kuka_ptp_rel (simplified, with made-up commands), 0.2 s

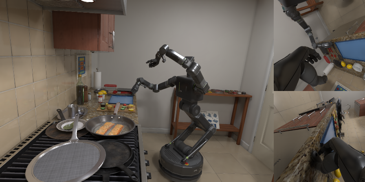R joints 33 57 -8 100 78 -69 -68, 538 -384 924, 54 -19 -82, 33 94 0, 11, tips 15 27 125, 15 63 126, 6 44 69, -10 40 60, -21 39 55. L joints 134 21 -93 57 -32 78 43, 542 -2 1324, 67 -62 -41, 73 46 50, 54, tips 15 -12 124, 21 -81 126, 4 -82 125, -13 -82 122, -28 -84 109. Torso joints 243. Base. Camera 1304 1426 1417, -41 -89 -22, -91 40 6

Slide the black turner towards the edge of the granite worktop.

R: GRIP(0.0)
R: SET_middle({middle_x 0.0, middle_y 0.0, middle_z -0.9})
R: SET_little({little_x -0.6, little_y 1.1, little_z -1.5})
L: GRIP(54.3)
